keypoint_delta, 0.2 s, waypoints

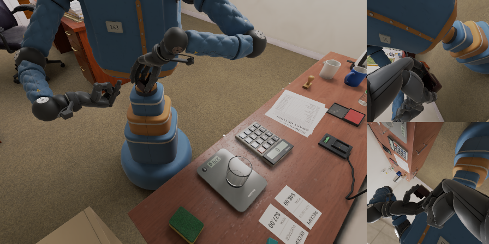R -225 375 558, 66 -50 56, 39 86 32, 0, tips 23 44 81, 23 47 124, 6 44 75, -13 40 67. L -147 414 601, -42 85 -32, 54 -5 -84, 45, tips 18 -16 124, 26 -78 125, 6 -76 124, -15 -71 121. Camera 678, 0 71 70, 100 0 0

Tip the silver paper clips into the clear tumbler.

R468490499499500500499500500t500500500i500499500m500500500r500500500 L494495486517518531528513503t503473494i498519496m500509498r500500500
